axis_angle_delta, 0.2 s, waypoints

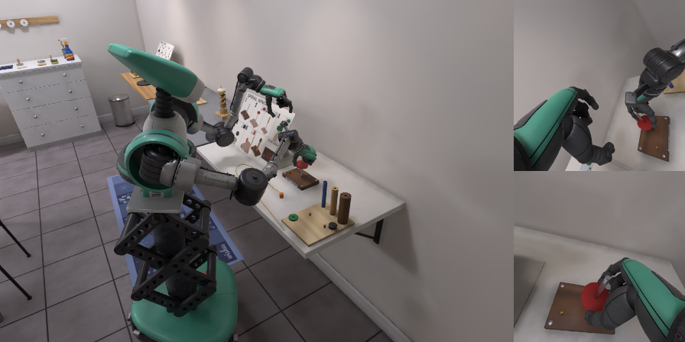R 579 145 97, -9 33 -94, 98 20 -2, 34, tips 15 12 124, 15 77 125, 6 45 62, -10 43 56, -22 42 51. L 497 223 307, 31 -8 -95, -86 40 -31, 43, tips 15 -7 120, 15 -87 121, 6 -43 75, -10 -40 66, -21 -39 60. Base. Camera 295 -1117 840, 5 85 -52, 100 -9 -4

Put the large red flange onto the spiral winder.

right position: 0.0 -0.1 -3.6; rotation: -0.64 0.57 -0.50 0.1; gripper: 1.9; thumb: 0.0 1.2 -0.1; index: 0.1 -1.2 -0.2; middle: 0.0 0.0 0.0; ring: 0.0 0.0 0.0; little: 0.1 0.0 0.0
left position: 0.0 0.0 0.0; gripper: 4.4; thumb: 0.0 0.0 0.0; index: 0.0 -0.1 0.0; middle: 0.0 0.0 0.0; ring: 0.0 0.1 0.0; little: 0.0 0.0 0.0
base: 0.0 0.0 0.0
